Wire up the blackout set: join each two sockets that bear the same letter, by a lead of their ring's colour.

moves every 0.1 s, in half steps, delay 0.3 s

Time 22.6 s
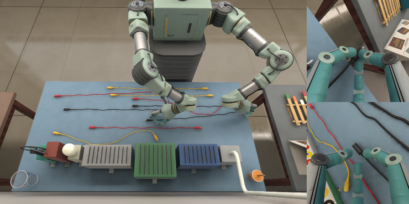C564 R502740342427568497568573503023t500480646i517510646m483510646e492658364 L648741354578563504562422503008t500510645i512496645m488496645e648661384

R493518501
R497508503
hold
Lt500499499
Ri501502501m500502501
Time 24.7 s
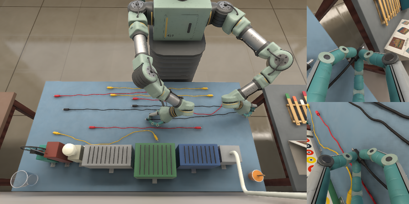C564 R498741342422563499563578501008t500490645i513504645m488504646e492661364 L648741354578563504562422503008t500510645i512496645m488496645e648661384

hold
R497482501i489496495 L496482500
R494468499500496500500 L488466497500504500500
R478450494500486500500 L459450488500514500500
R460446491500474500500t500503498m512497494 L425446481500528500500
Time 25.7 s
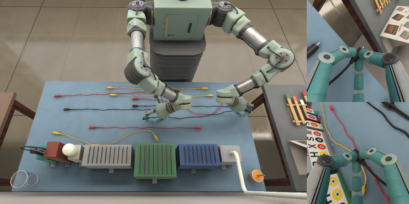C564 R490731338424563483562578513008t500490645i513504645m488504646e480651363 L631731349577563487562422490008t500510645i512496645m488496645e640653378

R422486482499446502500 L349486468500558500500
R422492482499446502500i488497494 L349492470500558500500
R420494483500446500500 L350494467500560500500m512503494
R418496482498446499500 L350496467497560501500e431544482
R417498480498446499500 L350498467497558501500e444558488
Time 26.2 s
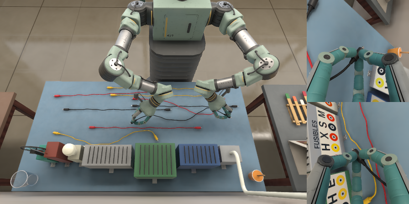C564 R473727332437563455551578537008t500490645i513504645m488504646e451653368 L598727340564563456551422464008t500510645i512496645m488496645e620654368

R420500479497446501500 L352500467497558503500
R420500477497444501500 L353502466498556504500
R422502478497444501500 L353506466498558504500
R421504475497444503500 L354508464497556503500
R422508473497444503500 L356510463496556505500
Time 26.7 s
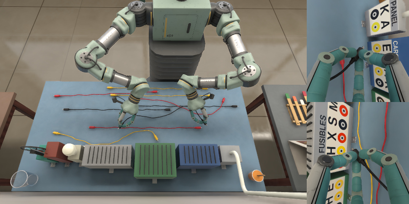C564 R456728327460563434533578554008t500490645i513504645m488504646e420659387 L564727331539562432532422446008t500510645i512496645m488496645e606664365

R425510472497446503500m512498494 L361512458495554506500
R432514471497450501500e452502577 L375514456497548507500e473516501
R443514470497458501500 L393518455497542507500e456506500
R462518467497470501500 L429522454497528507500
R480522467497482501500 L458524452498516505500
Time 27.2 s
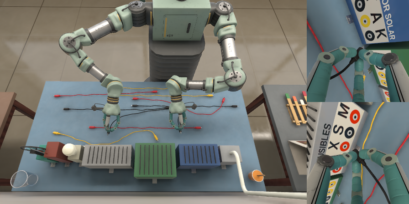C564 R439731321488561422509579561008t500490645i513504645m488504645e403658408 L532730322508561421511421439008t500510645i512496645m488496645e595673365

R494520471 L486520458
R500512476 L499512469
hold
L503500497
hold
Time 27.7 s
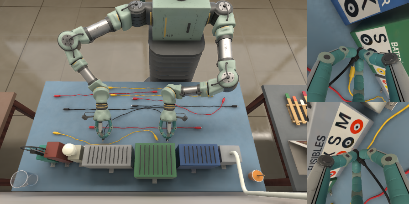C564 R434735313499560420500580560008t500490645i513504645m488504645e402660409 L521735312496561421505421439008t500510645i512496645m488496645e590674365

R501496503
hold
Ri487498494
hold
R504496502t500502499 L504498502
R506496501i488497494 L506498501
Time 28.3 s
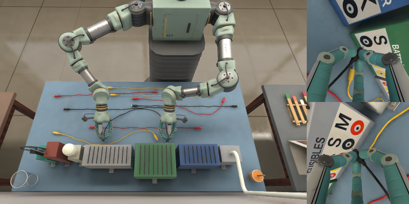C564 R434736313499560420500580560008t500490645i513504645m488504645e402660409 L521735312495561421506421439008t500510645i512496645m488496645e590674365

hold
hold
L503496503i488503494
R503496503 L503496503
hold
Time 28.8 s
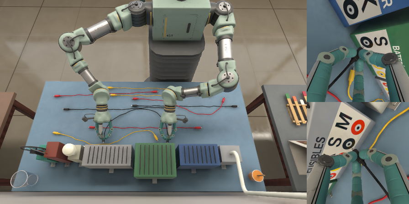C564 R435736312499560420500580560008t500490645i512504645m488504646e403660408 L522736311495561421506421439008t500510645i512496645m488496645e590674365

R504496502 L502498501
R504500495 L497502497i488502494
R506502487500498500500 L495506491498500499500
R505504480 L494504484
R504500478 L498502479m513502494
R503498479500500500500 L500498480
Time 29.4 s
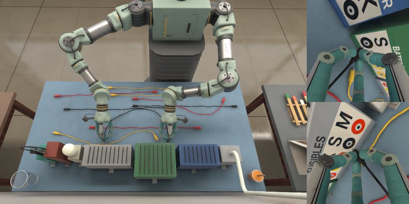C564 R435736312499560420500580560008t500490645i512504645m488504646e403660408 L522736311495561421506421439008t500510645i512496645m488496645e589675365

R503496484 L501496483
R502496486 L502496486
R501496487 L503496488
R502496490 L504496491
R502494490 L504496491
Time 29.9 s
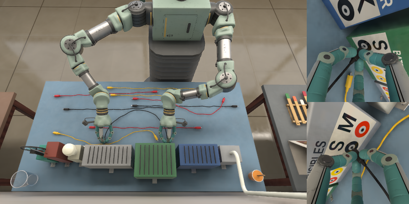C564 R435737307500560420500580560008t500490645i512504645m488504646e405661404 L521737307496560420505420440008t500510645i512496645m488496645e588675365

R503494488i488496494 L503496488
R501494487 L504496486
Rt500501500 Lm512504494
Lt500496498i490504496m509504496
R502496490
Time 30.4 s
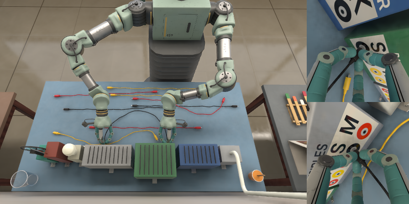C564 R435737306500561421500579561008t500491644i512505645m488505645e406660403 L521737305495560420505421440008t500510645i513495645m488495645e587675365

Lt500497498
Lt500499499i489504495m510504495
hold
L506496492
R502494490t500504498i482491489m518492490 L506496487t500495497i484508491m515508491
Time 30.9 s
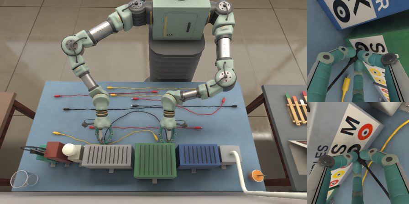C564 R435737305500561421500579561008t500491645i512505645m488506645e407660402 L521737305495561421505421439007t500508644i513494645m488494645e587675365

R502494486t500506497i480490487m519491488 L507496484t500493496i482509489m517509489
R502494481m520491488 L507496479
R501496478 L508494477i482508489m517508490
R502496477i480492488m519493489 L507496475
R502496477t500504498 L507496475t500496498
